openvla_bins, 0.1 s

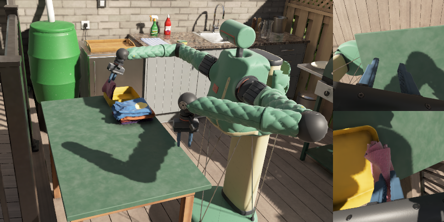R -393 -208 2427, -43 87 24, -80 -25 -54, 9. L 80 150 1586, -6 90 43, -99 -2 -10, 39. Base. Camera 1856, 7 -90 -44

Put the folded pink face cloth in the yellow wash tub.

129 132 131 128 128 129 13 128 128 128 128 128 128 91 128 128 128
